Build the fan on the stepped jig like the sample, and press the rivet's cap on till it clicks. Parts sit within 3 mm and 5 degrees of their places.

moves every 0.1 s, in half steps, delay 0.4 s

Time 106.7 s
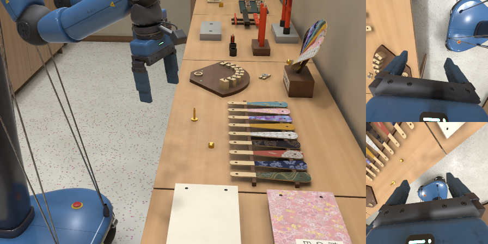C527 R487600487513599502444509417094e412569519 L476614603506599487405510530094e402579640

hold
B502498500
B506494499
B511487497
B516480495
B522474494
B526470493
B529466493
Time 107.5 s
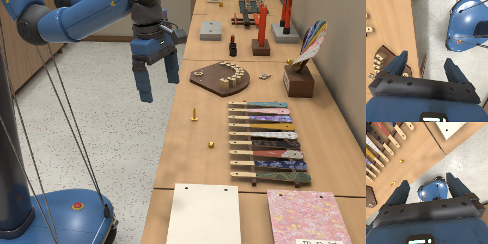C527 R487599486513599502444509417094e413569518 L477614602506599487405510530094e403579638

B532463492
B534461491
B534461491
B533461492
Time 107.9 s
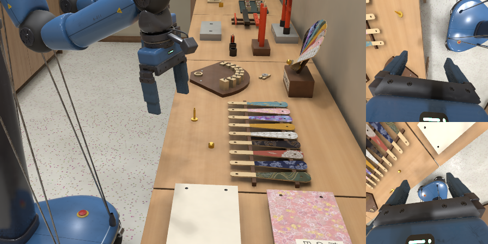C527 R494600469513599502443509419094e418569505 L485614585506599487406510532094e411579626

B532462492
B530464492
B528468492
B524472493
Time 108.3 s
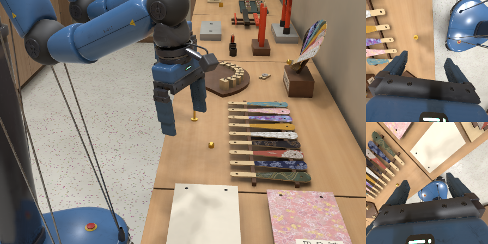C527 R502600446513599502440509420094e427569484 L497614562506599487407510535094e423579605

B519477495
B514483497
L497498505 B510490498
B504496499
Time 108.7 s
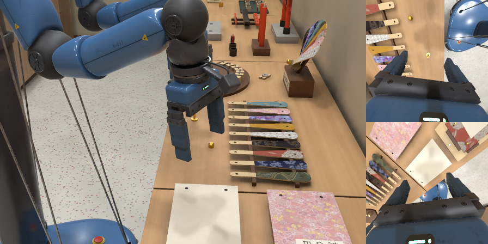C527 R509600425513599502439509422094e435569464 L506614541505599487408510537094e434579585

hold
hold
hold
hold
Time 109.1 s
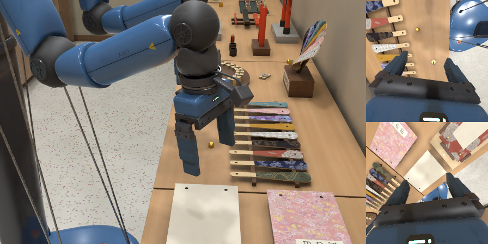C527 R512600416513599502438509422094e439569454 L510614532505599487408510538094e439579576

hold
hold
R500508500e500510500 L500508500e500510500
R498524502e500526500 L498524502e500526500
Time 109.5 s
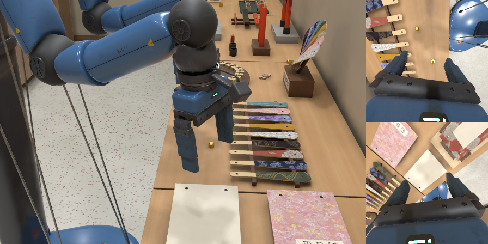C527 R511599417513599501438509422094e439569454 L510614533505599487408510538094e439579576

R498538502e500538500 L498540502e500538500
R500544500e498542500 L500546500e498542500
R500544500e500542500 L500544500e500542500
R500536500e502540500 L500534500e502540500
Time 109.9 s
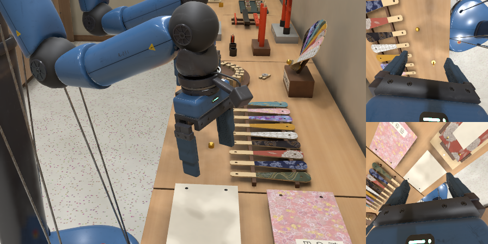C527 R512601416513599501438509422094e439570454 L510616532505599487408510538094e439580575

R500518500e502524500 L500516500e502526500
hold
hold
hold
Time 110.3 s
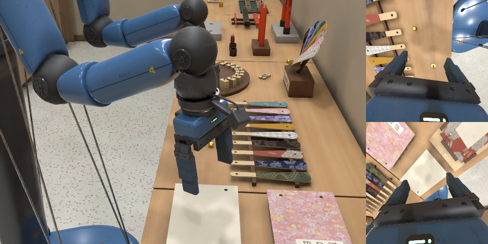C527 R511610417513599501438509422094e439579454 L510625533505599487408510538094e439589576

hold
R485500494498506500500 L501502506501514496460
R468500486496514499500 L500502512503530490460
R445498480493524495500 L497500523506550483460
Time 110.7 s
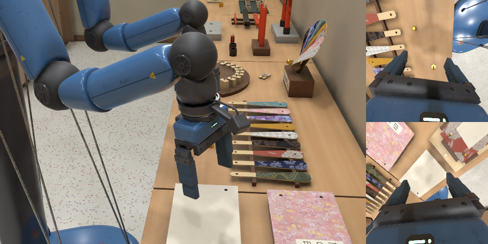C527 R511612417513599501438509422094e439582454 L510626533505599487408510538094e439592575

R428496474491532495500 L494498531507564477500
R419498473491534493500 L495498535508570475460
R419498471491534493500 L497498535513572476464
R419498471491534493500 L499502533517574475500
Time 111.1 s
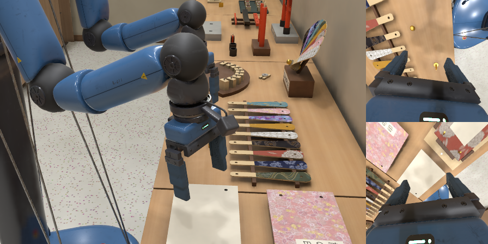C527 R507612415514599498432508427094e436583455 L510627535508599487416514552087e437592576

R423500469491534491500 L499506533517574475500
R421500469491534491500 L499510535519572475500
R421498471490534489500 L497514533521570475500
R419496473492534489500 L496530531521564477500
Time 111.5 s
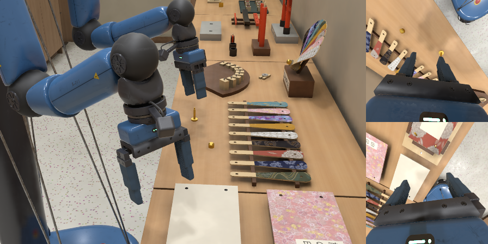C527 R489612409518598487416508446094e424589460 L509626542520597487458520589054e429593580

R421496473492534489500 L498542527520554481500
R427498472492532487500 L498540514512532488500
R436500475492526489500 L501532504505512495500
R453500482495518493500 L500518500
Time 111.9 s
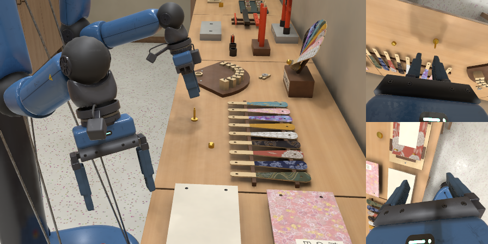C527 R471612402521595476406513469094e411592467 L509630549531594487514509599030e419592584

R472498490497512494500
R487500496
hold
R500500500
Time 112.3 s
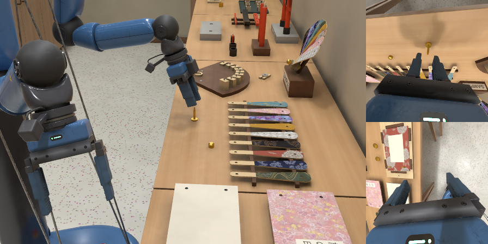C527 R457611397523592467403520488094e403593475 L509637552535593487534500594030e413591586

hold
hold
hold
hold
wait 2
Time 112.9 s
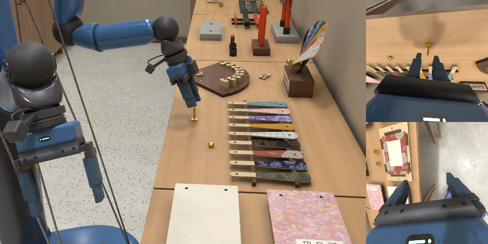C527 R453611396523591465403522493094e401593477 L509638552535593488534500594030e413591586

hold
hold
L500500502
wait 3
L502510500
L506522499
L510532499
L512538498500498498500
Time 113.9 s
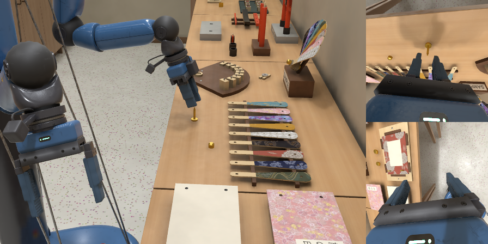C527 R453611396523591465403522493094e401593477 L509638552535593488534500594030e413591586

L508532499
L502518500
L500508500
hold
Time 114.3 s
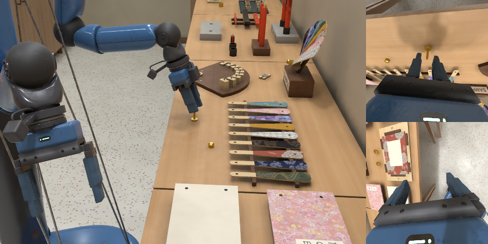C527 R453611396523591465403522493094e401593477 L510643552535593488533500594030e414591586

hold
hold
L498500500500500500470
hold
